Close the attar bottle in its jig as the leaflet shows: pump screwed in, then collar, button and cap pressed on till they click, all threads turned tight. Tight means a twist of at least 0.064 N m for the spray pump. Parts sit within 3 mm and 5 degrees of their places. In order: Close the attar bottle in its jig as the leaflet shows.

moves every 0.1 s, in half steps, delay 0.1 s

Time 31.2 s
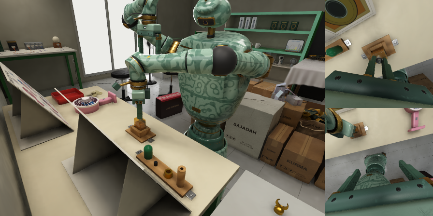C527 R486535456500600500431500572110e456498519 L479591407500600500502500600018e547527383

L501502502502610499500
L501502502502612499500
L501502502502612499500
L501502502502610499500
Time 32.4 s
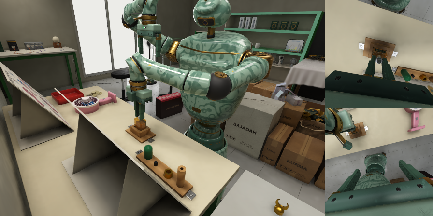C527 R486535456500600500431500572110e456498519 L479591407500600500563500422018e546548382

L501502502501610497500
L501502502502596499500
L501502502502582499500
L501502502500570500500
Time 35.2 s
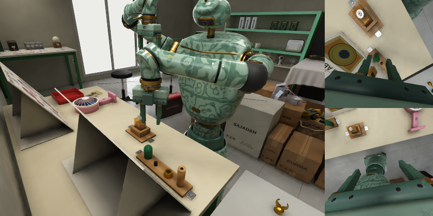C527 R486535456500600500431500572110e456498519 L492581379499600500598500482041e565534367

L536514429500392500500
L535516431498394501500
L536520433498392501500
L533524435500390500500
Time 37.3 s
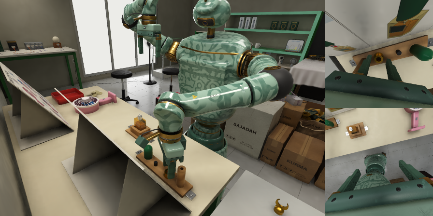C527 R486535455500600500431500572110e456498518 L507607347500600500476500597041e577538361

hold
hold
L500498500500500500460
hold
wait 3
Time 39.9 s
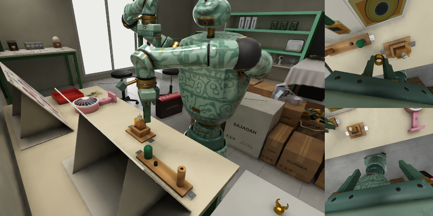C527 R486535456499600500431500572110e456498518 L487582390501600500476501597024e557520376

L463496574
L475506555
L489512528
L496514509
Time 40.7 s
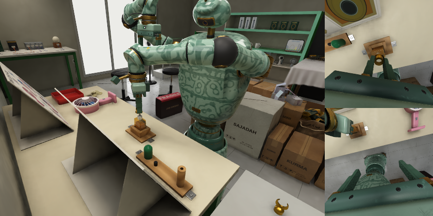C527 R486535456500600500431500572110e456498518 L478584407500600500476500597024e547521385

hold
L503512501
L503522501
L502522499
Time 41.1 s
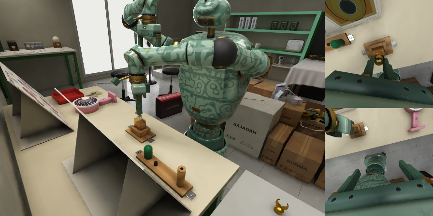C527 R486535456500600500431500572110e456498518 L478585407500600500476500597024e547521385

L500514500501498502500
L501510502
L503510501
hold
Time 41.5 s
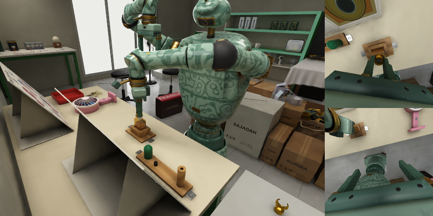C527 R486535456499600500431500572110e456498518 L478589407500600500476500597024e547523385

hold
L503504501
L503498501
L503496501
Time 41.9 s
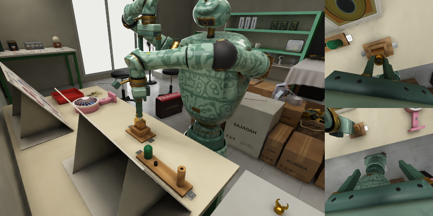C527 R486535456500600500431500572110e456498518 L478589407500600500476500597024e547523384

L503496498
L502504499
L500512500
hold
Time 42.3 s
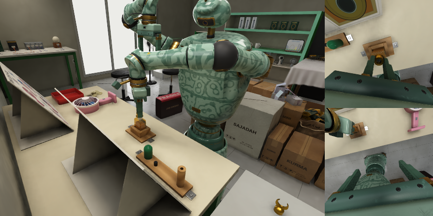C527 R486535456499600500431500572110e456498518 L479589406500600500476500597024e547523384

hold
L501502502
hold
hold
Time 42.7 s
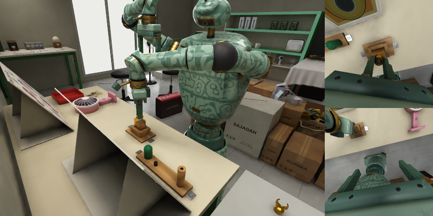C527 R486535456500600500431500572110e456498518 L479590406500600500476500597024e547524384

L500504500
L500510500
L500514500e499498503
L500514500e499498503
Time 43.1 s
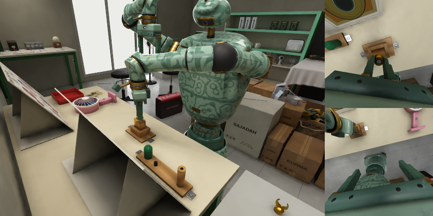C527 R486535456499600500431500572110e456498518 L479591406500600500476500597024e547525384

L501518502e496510500
L502522499
L500520500
hold
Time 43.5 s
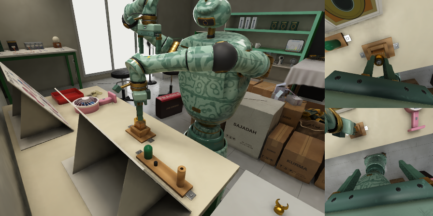C527 R487535456499600500431500572110e456498518 L479592406499600500475500597024e547525384

L500510500
L500502500
L502500499
hold
hold
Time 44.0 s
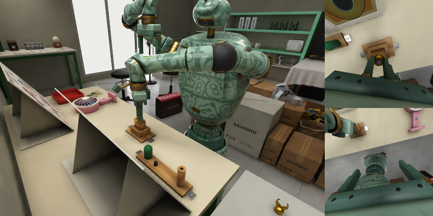C527 R486535456500600500431500572110e456498518 L479592406500600500475500597024e547524384

L501500502499502498514
hold
L500498500500500500500
hold
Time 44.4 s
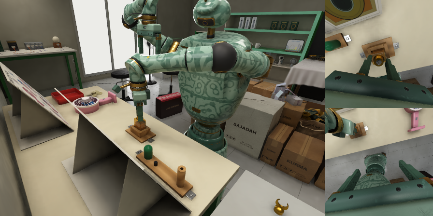C527 R486535456500600500431500572110e456498518 L479592406500600500476500597038e546525384

L503482501500494500500
L501452502500486500500
L507438484498478501500
L518444456500476500500
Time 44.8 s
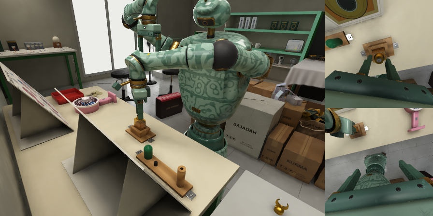C527 R486535456500600500431500572110e456498518 L479590406500600500473500596038e547522385

L530464430500476500500
L534484414500478500500
L534498411500478500500
L535508412500476500500
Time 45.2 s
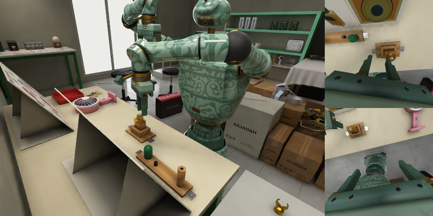C527 R486535456500600500431500572110e456498518 L484580393499600500455500589038e555517379

L535514412499476498500
L535518412499476498500
L534522414500478500500
L534530414500478500500e530516477
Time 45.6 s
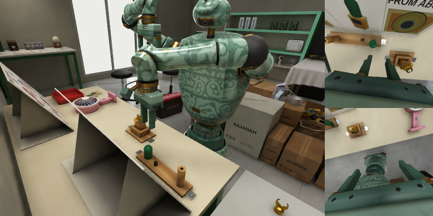C527 R486535456500600500431500572110e456498519 L490582376500600500442500582038e563519372

L528536431500482500500
L520534452
L510530475
L504522491
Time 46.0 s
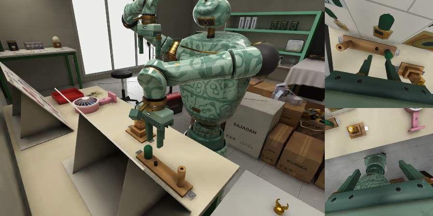C527 R486535456500600500431500572110e456498519 L496589359500600500431499572038e568523367

L502514499
L501510502
L501506502
hold
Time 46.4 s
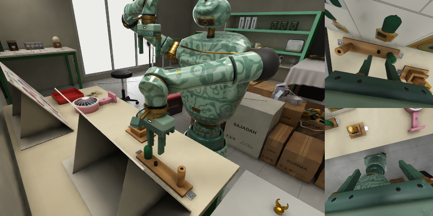C527 R486535456500600500431500572110e456498519 L497593358500600500431500572038e568526367

hold
hold
L501518502500498500485
L501538502
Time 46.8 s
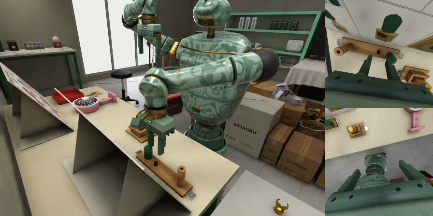C527 R486535456500600500431500572110e456498518 L497594358499600500431500572038e568526367

L503548501499500498500
L503548501
L501546502
L500540500
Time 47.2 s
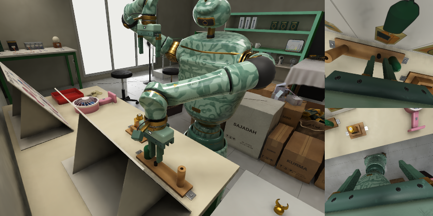C527 R486535456500600500431500572110e456498518 L497604358500600500431500572023e567531366

L500524500
hold
hold
hold
L503500501500500500477
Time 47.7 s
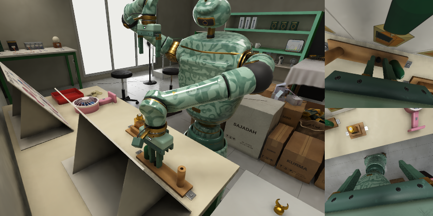C527 R486535456499600500431500572110e456498518 L497609358500600500431500572023e566534366

hold
hold
hold
L500498500
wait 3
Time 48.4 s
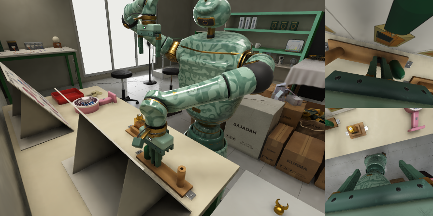C527 R486535456500600500431500572110e456498518 L497609358500600500431500572012e566534366

L501468502
L500436504
L493416519
L486416539500502500500e492448514
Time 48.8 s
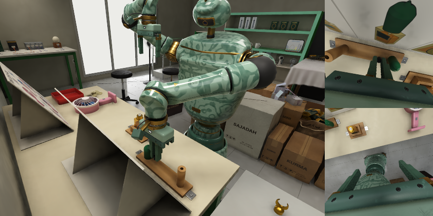C527 R486535456500600500431500572110e456498518 L497600358500600500431500572012e567531366

L477426559e483448522
L472440576e476452529
L468456585e468466532
L467466591e466476533
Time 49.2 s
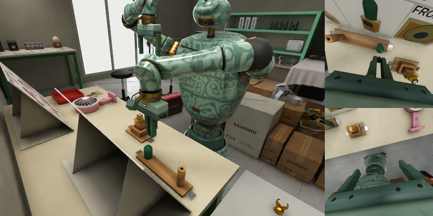C527 R486535456500600500431500572110e456498518 L492586372500600499431501573012e564520370

L464472595501502502500e462476537
L463480596
L464488595
L465494592
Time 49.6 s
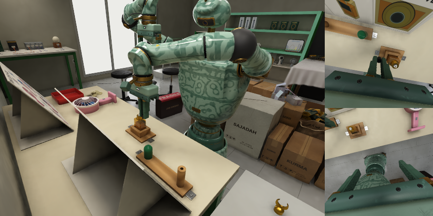C527 R486535456499600500431500572110e456498518 L485581389500600499432500573012e556515378

L472504576
L481512554
L492516529
L498516508
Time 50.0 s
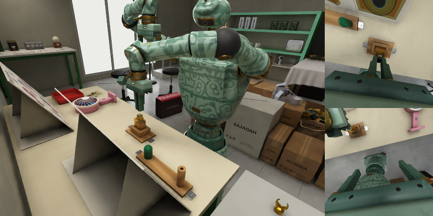C527 R486535456500600500431500572110e456498518 L479582406500600500432500573012e548515387

L500512500
L500506500
L500502500
hold
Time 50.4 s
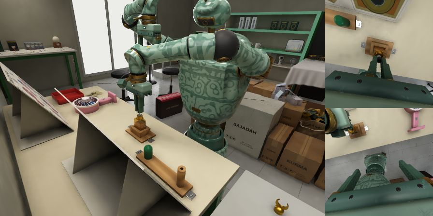C527 R486535456500600500431500572110e456498518 L479585406500600500432500573012e547516387

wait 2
L504500502
L502504503
L501506502
L501510502
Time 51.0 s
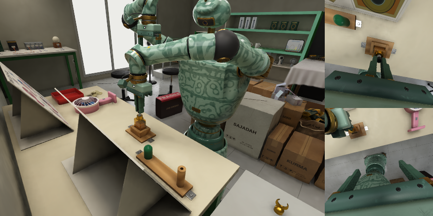C527 R486535456500600500431500572110e456498518 L479585407500600500432500573012e547516387

L503510501
L501510502
L500508500
L500504500
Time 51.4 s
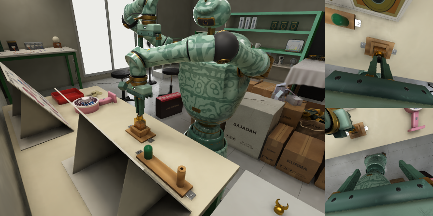C527 R486535456499600500431500572110e456498518 L479587407500600500432500573012e547517386

L500502500
hold
hold
L500500500
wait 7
L500500500500500500536
hold
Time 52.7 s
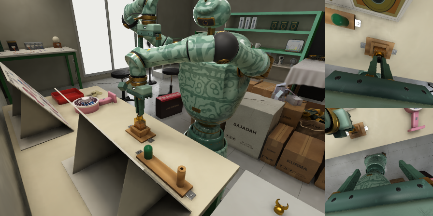C527 R486535456500600500431500572110e456498518 L479587407500600500432500573012e547517386

hold
L501498502
hold
L501490502
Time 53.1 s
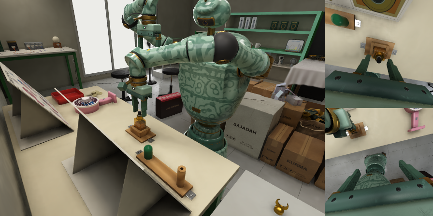C527 R486535456500600500431500572110e456498518 L479587407500600500432500573048e547517386

L501480502
L506470482
L513466452
L520474426
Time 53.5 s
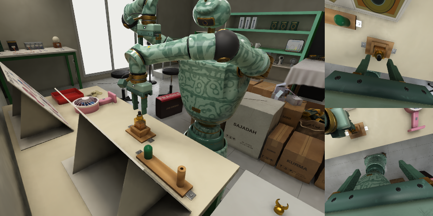C527 R486535456500600500431500572110e456498518 L479584406500600500432500573048e548516386

L525488414
L527502410
L527510410499498498500
L527518410
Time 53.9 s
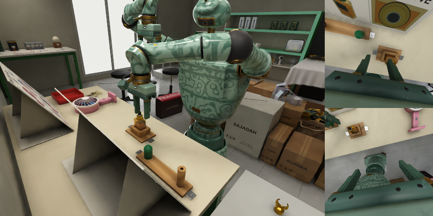C527 R486535456500600500431500572110e456498519 L483580391499600500432500573048e555516379

L526526413
L521532431500500500500
L515534456
L508530479
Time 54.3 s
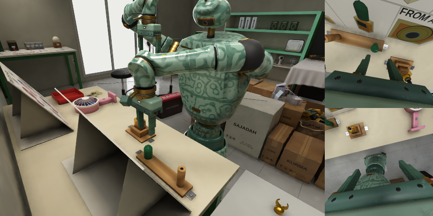C527 R486535456500600500431500572110e456498519 L488585372500600500431500573048e560522372

L503522493
L500514500
L500508500
L500504500
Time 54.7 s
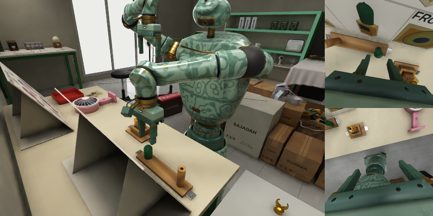C527 R486535456500600500431500572110e456498519 L489591368500600500431500573048e561525371

hold
hold
L501500502
L504504502
L506514501
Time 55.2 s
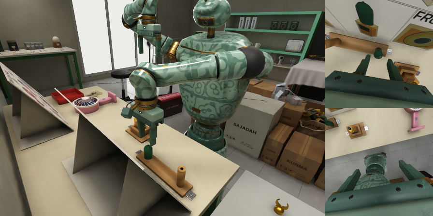C527 R486535456500600500431500572110e456498518 L489592368500600500431500573048e561526371

L504534500500498500500e499512498
L503554501e494524499
L501562502e492534498
L501556502e496532498
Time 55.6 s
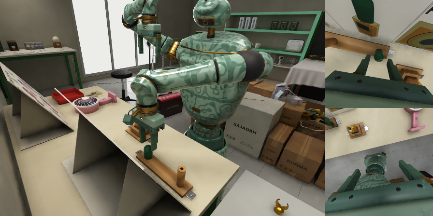C527 R486535456499600500431500572110e456498518 L490599368500600500431500572048e561528370

L500534500e497518499
hold
hold
hold
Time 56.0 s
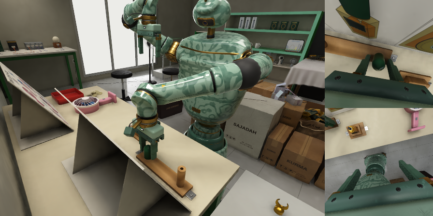C527 R486535456500600500431500572110e456498518 L490607368500600500431500572048e560533370

hold
hold
L501498502500500500460
L501498502500500500460
L501498502500500500467
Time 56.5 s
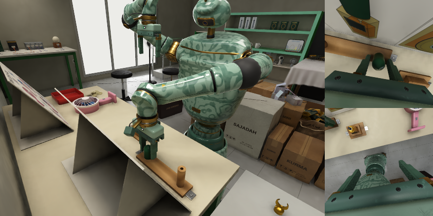C527 R486535456500600500431500572110e456498518 L490607368500600500431500572033e560533370

hold
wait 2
L500480500
L499458503
L495432519
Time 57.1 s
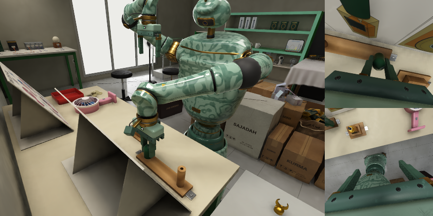C527 R486535456500600500431500572110e456498518 L490606368500600500431500572031e560532370

L489418540
L483422560
L478434575
L475444586
